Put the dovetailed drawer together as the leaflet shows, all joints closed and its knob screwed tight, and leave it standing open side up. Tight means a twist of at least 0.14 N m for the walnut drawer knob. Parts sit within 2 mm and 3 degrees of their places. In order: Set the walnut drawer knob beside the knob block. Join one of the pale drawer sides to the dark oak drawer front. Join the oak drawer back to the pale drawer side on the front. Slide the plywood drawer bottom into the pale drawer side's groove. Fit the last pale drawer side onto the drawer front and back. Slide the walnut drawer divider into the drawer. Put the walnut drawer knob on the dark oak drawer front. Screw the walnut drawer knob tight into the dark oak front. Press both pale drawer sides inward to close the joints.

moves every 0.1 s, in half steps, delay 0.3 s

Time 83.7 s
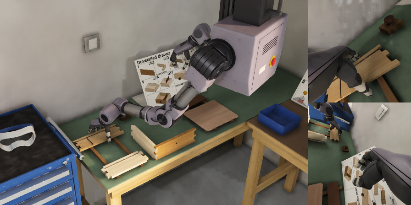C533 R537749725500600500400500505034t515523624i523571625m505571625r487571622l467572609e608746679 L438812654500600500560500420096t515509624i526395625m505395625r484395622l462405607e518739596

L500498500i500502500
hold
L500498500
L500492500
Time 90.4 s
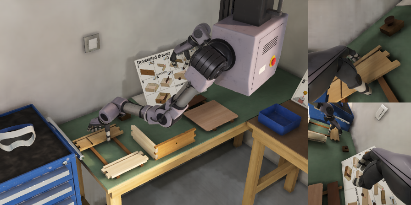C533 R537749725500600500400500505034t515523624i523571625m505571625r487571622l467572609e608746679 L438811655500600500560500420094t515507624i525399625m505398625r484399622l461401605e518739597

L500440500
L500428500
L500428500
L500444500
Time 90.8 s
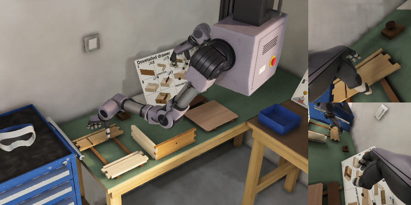C533 R537749725500600500400500505034t515523624i523571625m505571625r487571622l467572609e608746680 L438804655500600500560500420094t515507624i525399625m505398625r484399622l461401605e519740596

L500466500
L500484500
hold
hold
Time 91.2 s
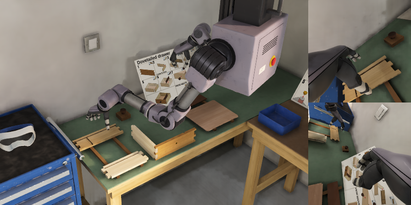C533 R537749725500600500400500505034t515523624i523571625m505571625r487571622l467572609e608746680 L438791654500600500560500420094t515507624i525399625m505398625r484399622l461401605e521741595

hold
L498516501
L498536501
L498562501
L498578501
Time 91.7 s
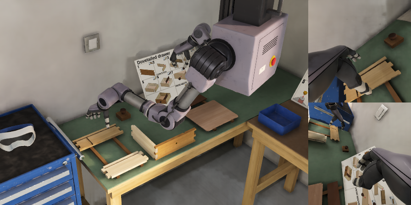C533 R537749725500600500400500505034t515523624i523571625m505571625r487571622l467572609e608746680 L438790654500600500560500420094t515507624i525399625m505398625r484399622l461401605e521741595

L498574501
L498560501t500498500i500502500m500502500r500502500l500501501
L500540500t500494500i500505500m500505500r500505500l501504502
L500526500
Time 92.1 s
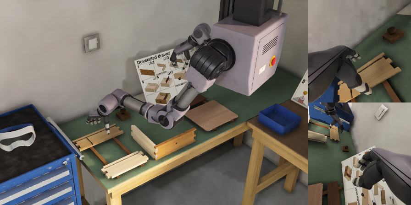C533 R537749725500600500400500506034t515523624i523571625m505571625r487571622l467572609e608746679 L438802655501600500560499420094t515507624i525399625m505398625r484399622l461401605e519740596

L500512500t499495500i500505500m500505500r500505500
L500504500t499495500i500505500m500505500r500505500l501503501
Lt500499500i500505500m500505500r500505500l501504502
Li500505500m500505500r500505500
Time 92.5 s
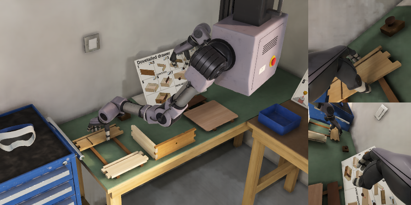C533 R537749725500600500400500505034t515523624i523571625m505571625r487571622l467572609e608746679 L438811655500600500560500420084t516502624i525404625m505403625r485403622l462405607e517738597

Lt500501500i500499500m500505500r500505500
Li500499500m500505500r500505500l501504501
Lt500491501i500504500m500501500r500501500l501505501
Lt501472500i499514500m500505500r500503500
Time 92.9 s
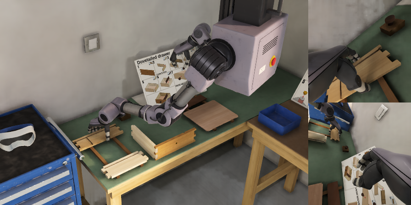C533 R537749725500600500400500505034t515523624i523571625m505571625r487571622l467572609e608746679 L438812655500600500560500420078t515501624i525408625m505408625r485408622l463408608e517738597

Lt502455495i498522499m500509499r500505500
Lt503452492i498524498m500513498r500506500
Lt503452492i498525498m500514498r500507500l500501500
Lt503453492
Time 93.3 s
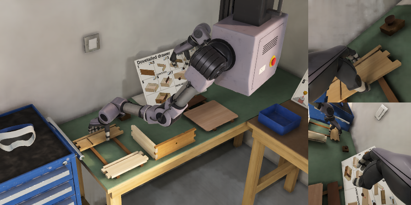C533 R537749725500600500400500505034t515523624i523571625m505571625r487571622l467572609e608746680 L438812655500600500560500420074t515499624i524410625m505409625r485410622l464414609e517738597

Ll500501500
hold
L500498500
L500488500
L498474501
L498444501
L498416501
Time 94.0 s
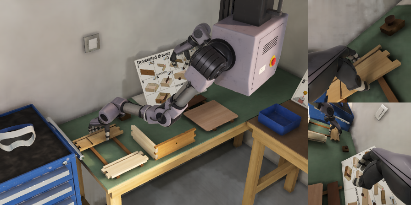C533 R537749725500600500400500505034t515523624i523571625m505571625r487571622l467572609e608746680 L438812655500600500560500420073t515498625i524410625m505409625r485409621l464415609e517738597

L498396501
L498390501
L500408500
L500434500
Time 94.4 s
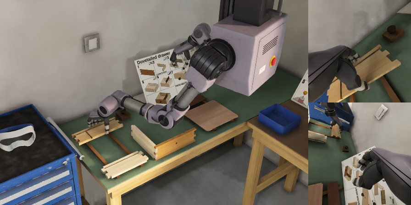C533 R537749725500600500400500505034t515523624i523571625m505571625r487571622l467572609e608746680 L438796655500600500560500420073t515498625i524410625m505409625r485409622l464415609e520740595

L500466500
hold
hold
hold
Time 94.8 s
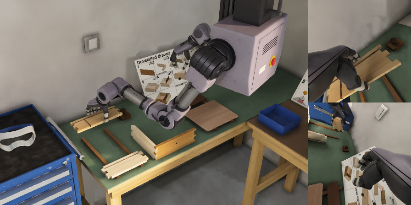C533 R537749725500600500400500505034t515523624i523571625m505571625r487571622l467572609e608746680 L438782655500600500560500420073t515498625i524410625m505409625r485409622l464415609e521740595

R490496497500494500500t500499500i500501500m500501500r500501500l500501500 L502496506502496496500
R478490494498486501500 L507496515504490489500t504454492i498526498
R457484487496474501500 L514494527508482478500
R440484481494462502500t500499500 L521494537511474469500
R423488469492450506500 L524494544513466462500
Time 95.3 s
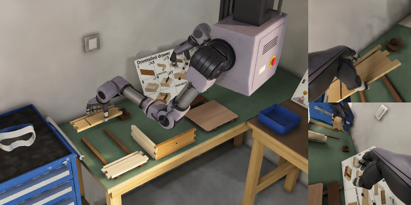C533 R537749725500600500400500504034t515523624i523571625m505571625r487572622l467572609e608746680 L438782655501600500560500420073t515498625i524410625m505409625r485409622l464415609e520740596

R413494459493444510500 L529494548514462456500
R409502451493440513500 L531494550513460452500
R410512446492442516500 L529492548512462453500
R414522440490444520500 L529492548509462453500
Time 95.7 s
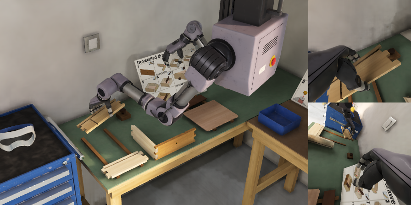C533 R526747721498600496402498479036t515522624i523572625m505572625r487572622l467573609e595743682 L443781662520597509572491431073t515498625i524410625m505409625r485409622l464415609e519738600

R420528438492448522500 L531492547507460454500
R427538438492450522500 L531494547505460454500
R432544439493456523500 L529494548502460453500
R448544449493466520500 L528494546499458450500
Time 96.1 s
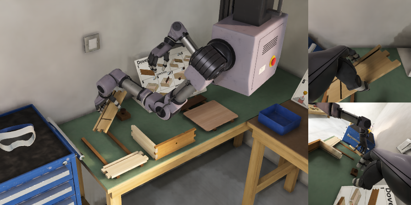C533 R507749710491599489420486442036t515522624i523572625m505572625r487572622l467573609e580737680 L450779673547585526582470452073t515498625i524410625m505409625r485409622l464415609e517734605

R462540461494474515500 L532492548498456448500
R478530479496486508500 L535494549494456446500
R491520492499494506500 L534494547491456446500
L534496544487456447500t505454492
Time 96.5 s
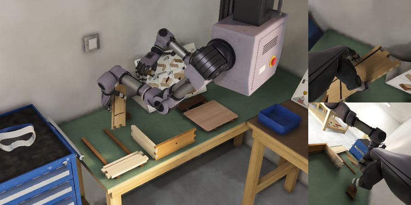C533 R492758697480596478447471420036t515521624i523572625m505572625r487572622l467573609e570731677 L458777684563562546576439478073t515498625i524410625m505409625r485409622l464415609e515730612

R500504500 L536500543485456448500
L532500538485462454500
L527502532485466458500
L520502523488476469500
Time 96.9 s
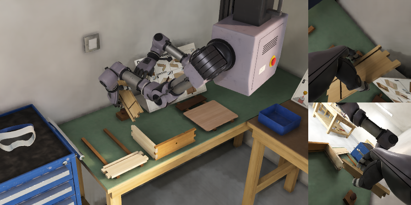C533 R490761695479595476452468418036t515521624i523572625m505572625r487572622l467573609e569731677 L465776693566544561554416501073t515498625i524410625m505409625r485409622l464415609e514726616

L513504513491484479500
L505500506
L501500502498498497500
hold
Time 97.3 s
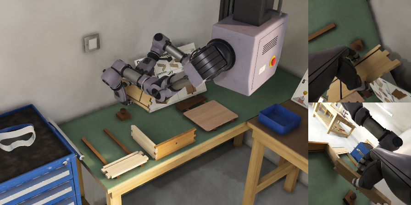C533 R490761695478595476452468418036t515521624i523572625m505572625r487572622l467573609e570731677 L470776701561532573525405520073t516498625i524410625m505409625r485409622l464415609e513722621

hold
hold
B499496507
B497488519
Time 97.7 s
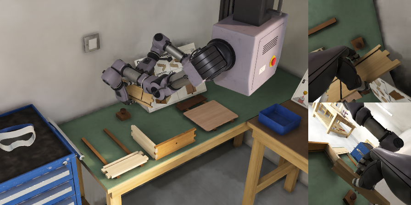C533 R490761695478595476452468418036t515521624i523572625m505572625r487572622l467573609e570731677 L471776701560531574520405523073t516498625i524410625m505409625r485409622l464415609e512721621

B495479534
B494470548
B493463559
B492457569
B491454574
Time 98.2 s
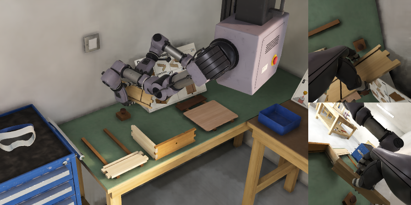C533 R489761692480595475456468416036t515521624i523572625m505572625r487572622l467573609e570731679 L470776698556531577520405524073t516498625i524410625m505409625r485409622l464415609e515721620

B491451579
B491451579
B492452578
B492455573
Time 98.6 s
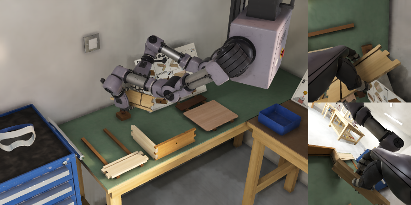C533 R487761683485595472472469409036t515521624i523572625m505572625r487572622l467573609e569731684 L467776685541531586515405527073t516498625i524410625m505409625r485409622l464415609e526721617

B493459566
B493465555
B495473544
B496482530
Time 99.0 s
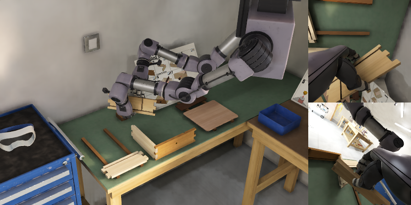C533 R488761672491595469493469405036t515521624i523572625m505572625r487572622l467573609e567731691 L468776669521531593509405529073t516498625i524410625m505409625r485409622l464415609e540721616

Lt503455492i498526498 B498491515
hold
L500498500
hold
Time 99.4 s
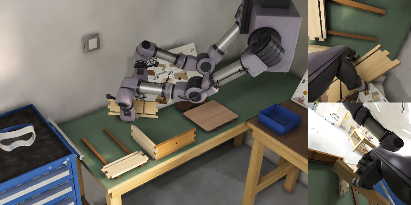C533 R489761665495595468505469405036t515521624i523572625m505572625r487572622l467573609e565731695 L470776661509530595505405530073t516498625i524410625m505409625r485409622l464415609e548721617

hold
hold
R498512496
R495524490502500498500
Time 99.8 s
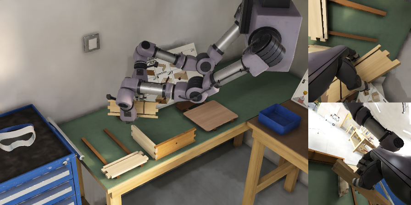C533 R489761665495595468506468405036t515521624i523572625m505572625r487572622l467573609e565731695 L470776660508531595505405530073t515498625i524410625m505409625r485409622l464415609e549721617

R497538484
R497544484502502498500t500502500i500498500m500498500r500498500l500498500
R497540486t500505500i500495500m500495500r500495500l501495500
R497526490
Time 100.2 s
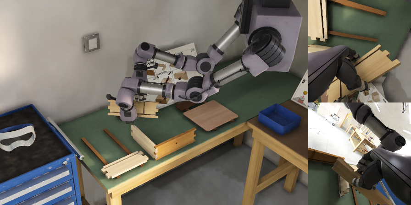C533 R488764664496595468506469405036t515521624i523572625m505572625r487572622l467573609e565730695 L470776660508531595505405530073t515498625i524410625m505409625r485409622l464415609e549721617

R498512496t500505500i500495500m500495500r500495500l501495500
Rt500504500i500495500m500495500r500495500l501496500
Rt500504500i500495500m500495500r500495500l501496500
Rt500504500i500495500m500495500r500495500l501496500
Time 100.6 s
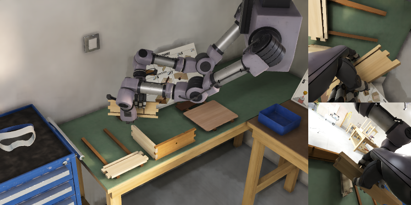C533 R488771661497595469505469405028t515525624i522568625m505568625r487568622l467569609e564730693 L470776660508531595505405530073t515498625i524410625m505409625r485409622l464415609e549721617

Rt500504500i500495500m500495500r500495500l501496500
Rt500504500i499495500m500495500r500495500l501496500
Rt500504500i499494500m500495500r500495500l501496500
Rt500505500i500499500m500495500r500495500l501496500
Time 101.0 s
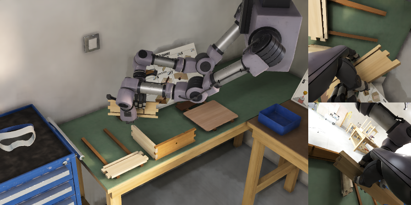C533 R488772661497595469505469405018t515530624i522563625m505563625r488563622l468564609e564730693 L470776660508531595505405530073t515498625i524410625m505409625r485409622l464415609e549721617

Rt500501499i500498499m500499499r500495500l501496500
Rt501517494i499490496m500496498r500496500l501495500
Rt503532485i498481492m500492495r500496498
R500500500t506541477i498476489m500489494r501493497
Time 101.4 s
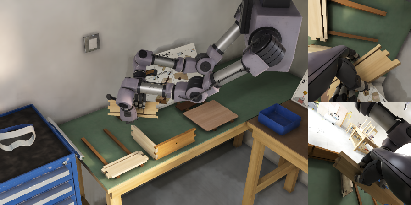C533 R488772661497595469505469405011t515532625i521559626m505558626r488557622l469559609e564730693 L470776660508531595505405530073t515498625i524410625m505409625r485409622l464415609e549721617

Rt506540478
Rt506539479m500489495r500494497l500499500
hold
Rr501493497
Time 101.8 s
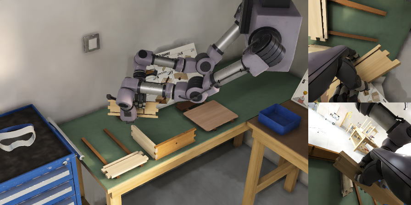C533 R488772661497595469505469405008t515535624i521559625m505557625r489555622l470554609e564730693 L470776660508531595504405530073t515498625i524410625m505409625r485409622l464415609e549721617

Rr500494497
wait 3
R498500502
hold
R498498502500500500500l500498499
R500498500
Lt501476499i499513500m500507499r500504500
R500500500 L500500498t499500500i500500501m500500501r500499500
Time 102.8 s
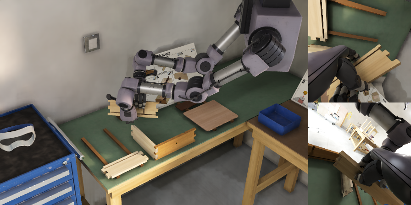C533 R488772661497595469505469405008t515535624i521559625m505557625r488555621l471554609e564730693 L470776660508531595505405530073t515498625i524410625m505409625r485409622l464415609e549721617

Rl499500500 Lt500501500i500499500m500499500l500499500
Lr500499500
Lt500499500i500500499m500499499r500499500l500498500
Lt500500501i500499500m500499500r500499500
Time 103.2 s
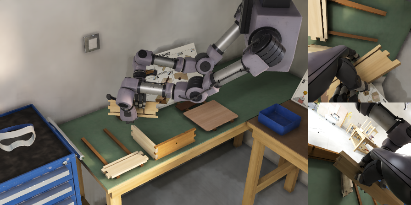C533 R488772661497595469505469405008t515535624i521559625m505557625r488555621l471554609e564730693 L470776660508531595504405530078t515501624i525408626m505408626r485408622l464415609e549721617

Lt500504500i500495500m500495500r500495500l500498500
Lt500508499i501493500m500492500r499492500l499493498
Li501494501m500492500r499491500l498489496
Lt500505500i500495500l498490496
hold
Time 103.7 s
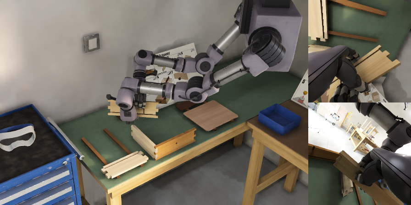C533 R488772661497595469505469405008t515535624i521559625m505557625r489555621l471554609e564730694 L470776660508531595504405530081t515502625i525406625m505406625r485406622l463413609e549721617

hold
hold
L500500498
hold
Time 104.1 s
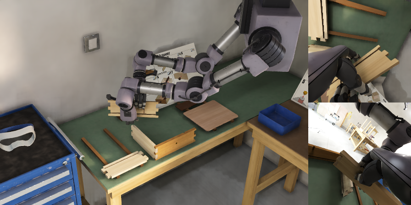C533 R488772661497595469505469405008t515535624i521559625m505557625r489555621l471554609e564730694 L470776660508531595504405530095t515509624i525400626m505398625r484398622l461402605e549721617

hold
L500498494
L499494486
R500502504500498500500 L499492478500502502500
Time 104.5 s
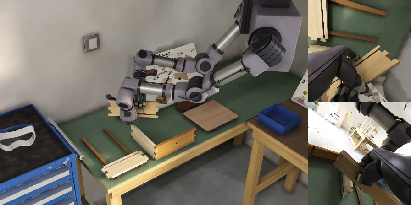C533 R488772661497595469505469405008t515535624i521559625m505557625r489555621l471554609e564730694 L470776660508531595504405530094t515509624i525402627m505398625r484398622l461401605e549721617

R503510514502494502500 L498494476500506506500
R510524529506486502500 L501500482501514512500
R519538545508478503500 L506506494503522520500
R530552560510468503500 L508510499504532530500t500503499i501493498m500496500r500497500l499497499
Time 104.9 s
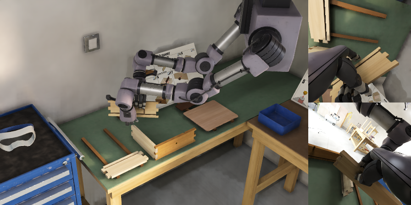C533 R488772662498595469506469405008t515535624i521559625m505557625r489555621l471554609e564730694 L469775656509531595506405530094t515509624i525402627m505398625r484398622l461401605e549722615

R538562570512462503500 L512512497502540536500i501492498r500496500
R547566571510454501500 L511512489503546540500m500496500
R554564567506448500500 L513510479501548542500
R560558556502446498500 L512510475501548544500
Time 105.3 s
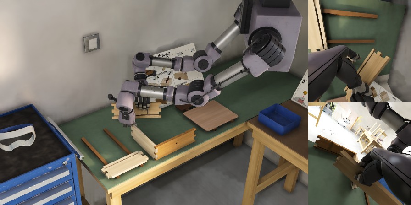C533 R493781672501597475523475406008t515535624i521559625m505557625r489555621l471554609e562729698 L471776655521531593526407526096t515510623i525400626m505396625r484396622l461400604e550723614

R559550546500450496500 L514510475501546544500
R552538533498458496500 L512512473501548544500
R537522520498470496500 L512514475499548544500
R521512509500482498500 L512514475497548544500
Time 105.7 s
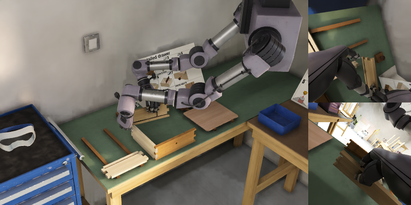C533 R505794685509597480554478419008t515535624i521559625m505557625r489555621l471554609e558725702 L474778651540540583559420510096t515512623i526396625m505394625r484394622l461400604e551725611

R508504501500492500500 L512514475497548544500
L510514475497548544500
L509516477495546544500
L509516481495546544500
